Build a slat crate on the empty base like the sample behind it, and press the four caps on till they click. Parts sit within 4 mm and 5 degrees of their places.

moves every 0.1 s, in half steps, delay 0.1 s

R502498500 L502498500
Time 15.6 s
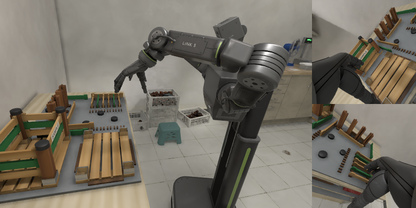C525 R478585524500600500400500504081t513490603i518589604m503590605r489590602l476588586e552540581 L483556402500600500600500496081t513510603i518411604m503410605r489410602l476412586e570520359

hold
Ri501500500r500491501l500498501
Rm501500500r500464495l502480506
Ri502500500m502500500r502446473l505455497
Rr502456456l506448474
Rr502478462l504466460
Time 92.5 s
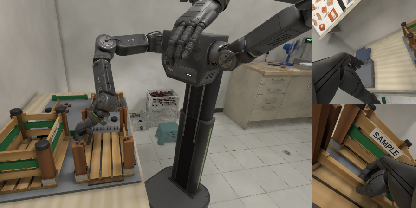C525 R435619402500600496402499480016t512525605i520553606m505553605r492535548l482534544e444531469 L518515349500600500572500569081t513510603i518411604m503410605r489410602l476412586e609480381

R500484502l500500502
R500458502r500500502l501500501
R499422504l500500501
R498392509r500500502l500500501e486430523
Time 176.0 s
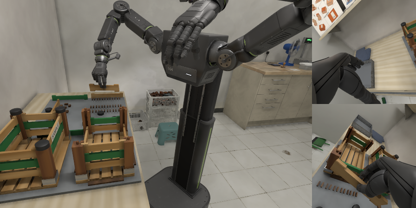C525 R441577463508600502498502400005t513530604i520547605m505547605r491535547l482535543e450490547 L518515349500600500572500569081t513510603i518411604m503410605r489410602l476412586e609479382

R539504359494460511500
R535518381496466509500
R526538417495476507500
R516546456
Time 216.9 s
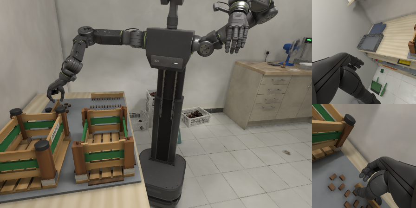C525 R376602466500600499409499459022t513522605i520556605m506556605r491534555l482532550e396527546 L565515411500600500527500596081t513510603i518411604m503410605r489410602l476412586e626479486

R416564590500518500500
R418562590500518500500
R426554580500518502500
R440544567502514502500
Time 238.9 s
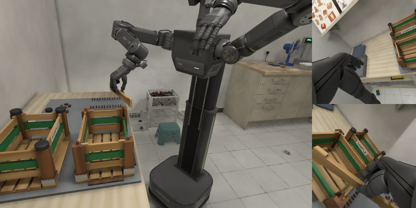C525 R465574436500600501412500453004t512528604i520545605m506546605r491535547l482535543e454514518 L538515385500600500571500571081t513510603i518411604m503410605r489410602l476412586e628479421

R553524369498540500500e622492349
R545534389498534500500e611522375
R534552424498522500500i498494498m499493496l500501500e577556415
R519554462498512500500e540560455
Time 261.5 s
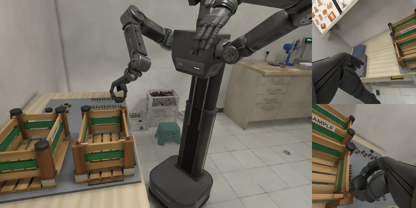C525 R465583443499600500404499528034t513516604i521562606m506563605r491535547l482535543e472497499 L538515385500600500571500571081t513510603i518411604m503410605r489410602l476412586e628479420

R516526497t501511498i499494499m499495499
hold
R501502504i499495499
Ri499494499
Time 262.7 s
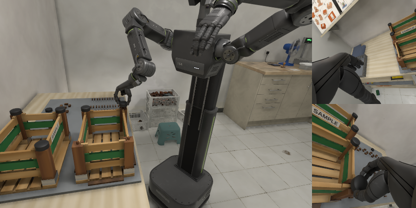C525 R468588442499600503404498528034t513516604i520562606m505563606r491536547l482535543e475500494 L538515385500600500571500571081t513510603i518411604m503410605r489410602l476412586e628479420

R501512504
R500508502
R500504502
hold
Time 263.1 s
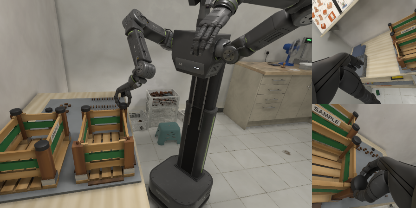C525 R468590442499600503404498528034t513516604i520562606m505563606r491536547l482535543e475502493 L538515385500600500571500571081t513510603i518411604m503410605r489410602l476412586e628479420

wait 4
R499500504
hold
hold
R501502504t501518496i499490498m501491497r500500501
R501506504t502528491i498486496m500486495
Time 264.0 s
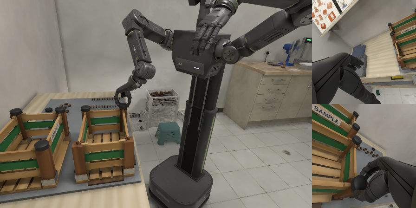C525 R468590442499600503404498528034t513516604i520562606m505563605r491536547l482535543e475502493 L538515385500600500571500571081t513510603i518411604m503410605r489410602l476412586e628479421

R501508504t502529491i498485496
R501508504t502530490i498484496m500485495
R501514504m500485495r500500499
R501522504t503531489i498483496m500484495
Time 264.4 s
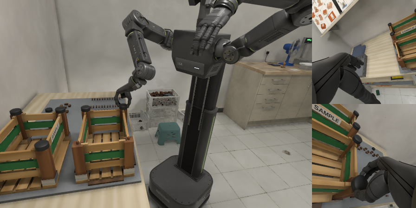C525 R468592442499600502404498528032t512517604i520561605m505562605r491536548l482535543e475503493 L538515385500600500571500571081t513510603i518411604m503410605r489410602l476412586e628479420

R501532504t504535487i498481495m499482494
R498536502t504532488i498483495m499483494
Rt504533487i498482495
Rt505536485i497480494m500482494
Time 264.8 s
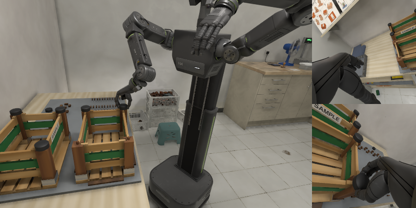C525 R469594442498600502404497529030t511518604i521560605m505560604r491536547l482535543e475505492 L538515386500600500571500571081t513510603i518411604m503410605r489410602l476412586e627479420

R498512502t506538484i497479494m500482494
R498500502
R498488502t506538483e503486504
R500480502
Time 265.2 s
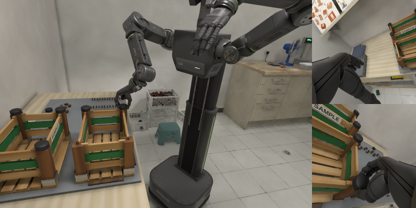C525 R468593442498600502404498528029t511518604i521560605m505560604r491536547l482535543e475505492 L538516385500600500571500571081t513510603i518411604m503410605r489410602l476412586e627479420

R501480504t506537484i496480494
Rt506533487i497482495m500484494
R503492505t505525492i497486496m500488496l500501499
R501496504t504521494i498488497m500490497
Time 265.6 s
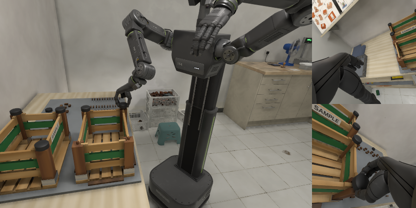C525 R468591442499600503404498528030t511518604i521560605m505560605r491536547l482535543e475502493 L538515385500600500571500571081t513510603i518411604m503410605r489410602l476412586e628479421

Rt503520495i498489497m500491497
Rt502519495
Rt502521494l500499501
R501500504t503528491i498486496m500488496
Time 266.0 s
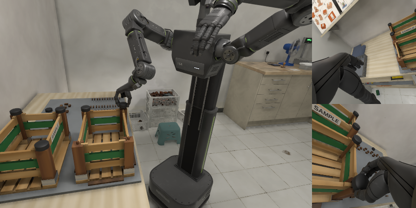C525 R468591442499600503404498528031t512517604i521560605m505560605r491536547l481536542e475502493 L538515385500600500571500571081t513510603i518411604m503410605r489410602l476412586e628479420

R501508504m500487495
R501516504t502522494i498489497m500490497
R500516502t501507499i499496499m500497499
Rt500499500i500501500m500501500
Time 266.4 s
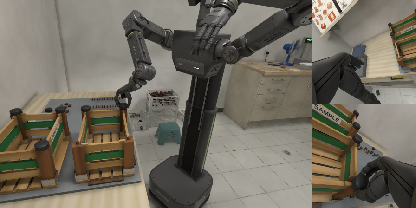C525 R468592442499600503404498528030t511517604i521560605m504560605r491536547l481535543e475503493 L538515385500600500571500571081t513510603i518411604m503410605r489410602l476412586e628479421

Rt500499500i500502500m500501500
Rt500498500i500502500m500502500
Rt501498500i500502500m500502500
Rt501494500i500505500m500506500r500499501l500500501
Rt501490500i499510500m500511500l500500502
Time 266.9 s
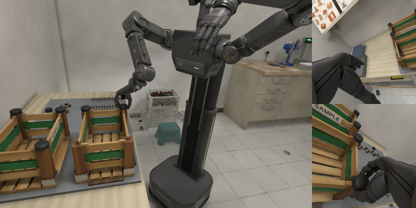C525 R468593442499600503404498528036t511515604i521563605m504563605r491536547l481535543e475504492 L538515385500600500571500571081t513510603i518411604m503410605r489410602l476412586e628479420

Rt501492500m501509500r500498505l501499503
Rr500499504l501498505
Rl501499503
Rr500500502
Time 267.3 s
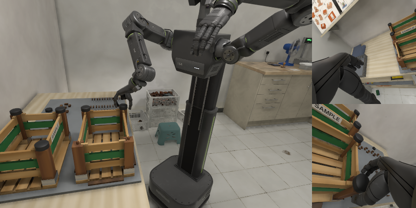C525 R468593442499600503404498528054t512506604i520572605m505573605r492534551l482534546e475504492 L538515385500600500571500571081t513510603i518411604m503410605r489410602l476412586e628479420

R499496504l500500501
R499474504r500500502
R501454504t500504500i500497500m500497500r500500503l500499502
R501456504t500510500i500491500m500492500
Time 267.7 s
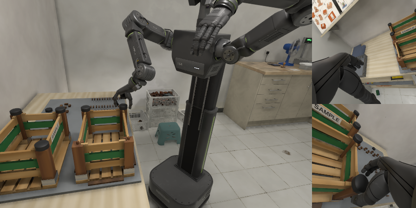C525 R468591442499600502404498528055t512505604i520573605m505573605r492534553l482533548e475503493 L538515385500600500571500571081t513510603i518411604m503410605r489410602l476412586e628479420

R501474504t500513500i500488500m500488500
Rt500512500i500488500m500488500
Rt500510500i500488500m500488500
Rt500509500i500488500m500489500
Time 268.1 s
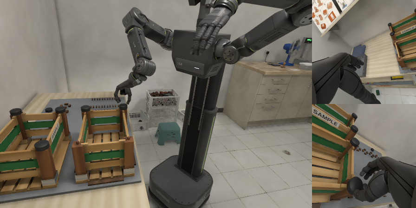C525 R468587442499600502404498528029t512518604i520560605m505560605r492534555l482532550e475500494 L538515385500600500571500571081t513510603i518411604m503410605r489410602l476412586e628479421

Rt500509500i500494500m500490500
Rt500508500i500494500m500495500
Rt500503500m500497500
Ri500499500
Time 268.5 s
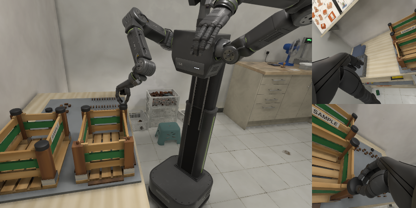C525 R468587442499600503404498528010t513528604i520551606m505550605r492534555l482532550e475500494 L538515385500600500571500571081t513510603i518411604m503410605r489410602l476412586e628479420

Rt501509497i499495498m500494498r500500499
Rt500502500i500499500m500499500r500500501
Rt501506498i499496499m500498499r500499500
R501506504t501512495i499493497m499495497r500500498l501501498
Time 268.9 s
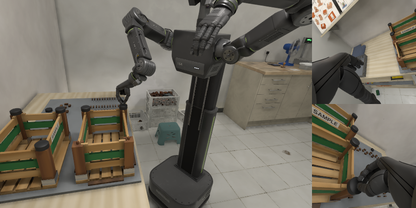C525 R468587442499600503404498528002t513532603i520547605m505547604r492534555l482532550e475500494 L538515385500600500571500571081t513510603i518411604m503410605r489410602l476412586e628479420

R501512504t500498501i500501500m500502501r500499500l501500500
R501520504r500500501
R500522502
R500526502i500502501l500500501
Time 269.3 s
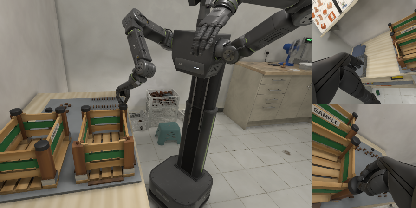C525 R468589442499600503404498528000t513534603i520547604m505548605r492533555l482532549e475501494 L538515385500600500571500571081t513510603i518411604m503410605r489410602l476412586e628479420

R498532502t500495502i500502501
R498534502t500494502i500503501
R498530502t500493502
R498518502t500492502i501503501e505504495
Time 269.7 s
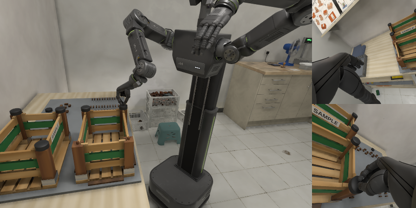C525 R469589442498600502404497528000t513535603i519547605m505548605r492534556l482532550e475502493 L539515386500600500571500571081t513510603i518411604m503410605r489410602l476412586e627479420

R498504502t500491502
R498492502t500490503i501504502m500502501
R498484502t500489503
R501482504t500490503i501504502m500502501
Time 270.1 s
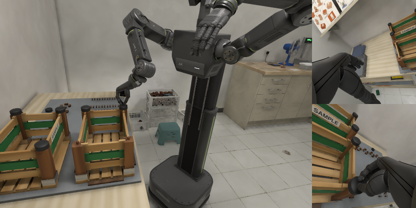C525 R468589442499600502404498528006t513531604i520549605m505549605r492534556l482532550e475501494 L538516385500600500571500571081t513510603i518411604m503410605r489410602l476412586e627479420

Rt500497501i500501500m500499500
Rt500504499i499498499m500499500
Rt500506499
Rt500505499
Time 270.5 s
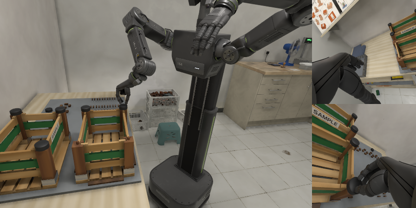C525 R469587442499600502404498528011t513526606i520550606m505549605r492534556l482532550e475500494 L538515385500600500571500571081t513510603i518411604m503410605r489410602l476412586e628479421

Rt500503499
hold
Rt500498500i500502500m500502500
Rt500492500i500507500m500508500
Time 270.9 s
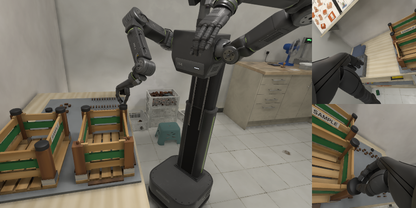C525 R468587442499600503404498528006t513530605i520549605m505549606r492534556l482532550e475500494 L538515385500600500571500571081t513510603i518411604m503410605r489410602l476412586e628479421

Rt500487500i500513500m500513500
Rt500483500i500517500m500517500
Rt500482500i500518500m500518500
hold
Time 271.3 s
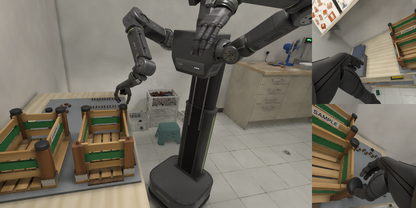C525 R468587442499600503404498528035t513516605i520564606m505564606r492534556l482532550e475500494 L538515385500600500571500571081t513510603i518411604m503410605r489410602l476412586e628479421

hold
hold
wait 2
R501502504
R499512504498500498500
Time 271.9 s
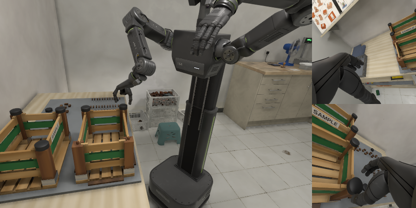C525 R468587442499600503404498528055t513506605i520573605m505573605r492534556l482532550e475500494 L538515385500600500571500571081t513510603i518411604m503410605r489410602l476412586e628479421

R499524504495500497500
R499528504
R499526504
hold
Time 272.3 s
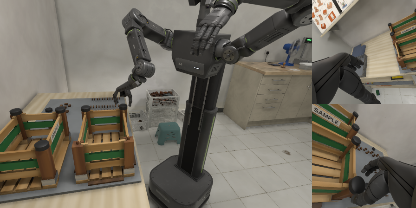C525 R468590442500600501404500528055t513506605i520573605m505573605r492534556l482532550e474501494 L538515385500600500571500571081t513510603i518411604m503410605r489410602l476412586e628479421

R500506502498500500500
hold
Rt500502500i500498500m500497500
Rt500508500i500492500m500492500
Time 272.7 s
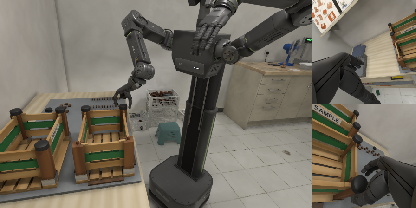C525 R468592442500600500404500528055t513506605i520573605m505573605r492534556l482532550e474503494 L538515385500600500571500571081t513510603i518411604m503410605r489410602l476412586e628479421

Rt500511500i500489500m500488500
Rt500503500i500496500m500495500
Rt500505499i500498499m500497499r500500499l500500499
Rt501512498i500495499m500494498r500500498l500500498
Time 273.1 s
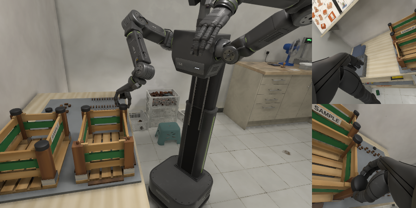C525 R468592442500600500404500528038t513514605i520564606m505564606r492534556l482532550e474503494 L538515385500600500571500571081t513510603i518411604m503410605r489410602l476412586e628479420

Rt501519496i499490498m500491497r500500497l501500498
Rm500491498l501500498
Rt501517497i499491499m500490498r500500498l501501498
R501494504r500500498
R501490504t501517496r500500498l500500498
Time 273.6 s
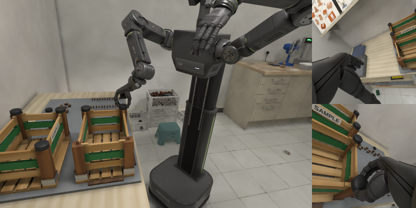C525 R468592442500600500404500528034t513516604i520563605m505563605r492533553l483533547e474503494 L538515385500600500571500571081t513510603i518411604m503410605r489410602l476412586e628479420

R501490504r500500498l500500498
hold
Rr500500498l500500498
hold
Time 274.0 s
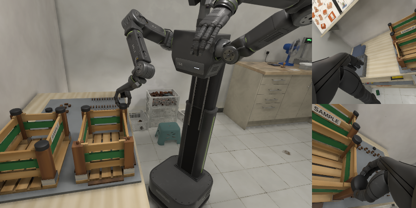C525 R468591442500600500404500528033t513516604i520562605m505562605r492533551l482533545e474502494 L538515385500600500571500571081t513510603i518411604m503410605r489410602l476412586e628479421

hold
R500502502r500501498l500501499
R500506502t501513497i499494499m500493498r500501499
R501506504t500504500i500498500m500498500r499500500l501500500
R499504504t500499500i500501500m500501500r500499501l500499501
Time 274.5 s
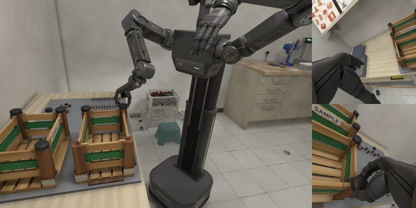C525 R468591442500600500404500528034t513516604i520562605m505562605r492534548l482534543e474502494 L538515385500600500571500571081t513510603i518411604m503410605r489410602l476412586e628479421

Rt500499500i500501500m500501500
Rt500499500i500502500m500502500
Rt500498500i500503500m500503500
Rt500495500i500506500m500506500r500500501l500500501
Ri500504500m500504500r500500502
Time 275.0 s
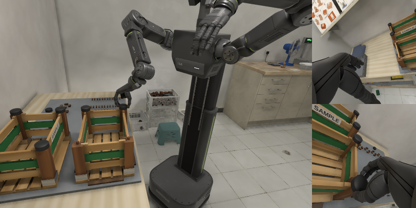C525 R468592442500600500404500528040t513513605i520565605m505566606r492533549l482533544e474503494 L538515385500600500571500571081t513510603i518411604m503410605r489410602l476412586e628479421

Rt500497500i500503500r500501504l500501503
Rl500500503
R501496504t500498500i500502500m500502500r500500502
R501476504t500496500i500504500m500504500r500500503l501499503
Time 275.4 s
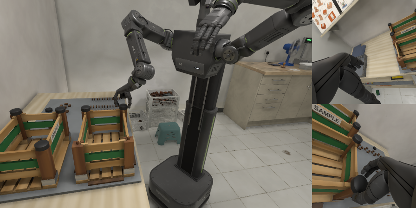C525 R468592442500600500404500528047t512509605i520569605m506569606r492534553l482533547e474503494 L538515385500600500571500571081t513510603i518411604m503410605r489410602l476412586e628479420

R500458502e504474509
R500448502e504468511
R500454502e504474509
R501470504e501486506
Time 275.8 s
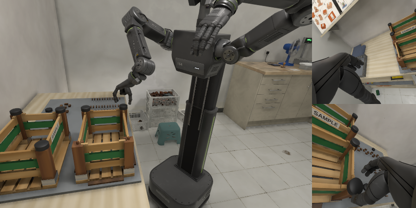C525 R468586442500600500404500528054t512506605i520573605m506572606r492534555l482532550e474499495 L538515385500600500571500571081t513510603i518411604m503410605r489410602l476412586e628479421

Re500494502
hold
hold
hold
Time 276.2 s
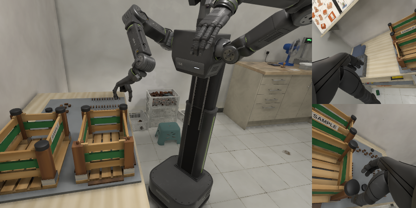C525 R468583442500600500404500528054t512506605i520573605m506573606r492534555l482532550e474497496 L538515385500600500571500571081t513510603i518411604m503410605r489410602l476412586e628479420

hold
B502501501
B509502505
B520505509
B530508514
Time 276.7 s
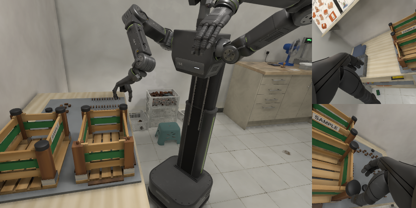C525 R468583440500600500404500528054t512506605i520573605m506573606r492534555l482532550e474497494 L539515384500600500570500572081t513510603i518411604m503410605r489410602l476412586e627479419

B539512518
B545513521
B549514523
B551515524
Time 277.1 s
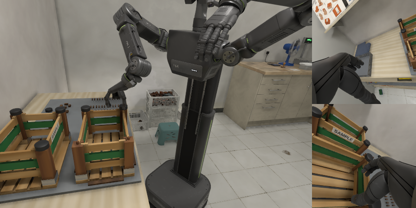C525 R464583418500600500403500522054t512506605i520573605m506573606r492534555l482532550e468497476 L537516365500600500566500575081t513510603i518411604m503410605r489410602l476412586e625479408

B550515524
B547514522
B541512519
B534510516
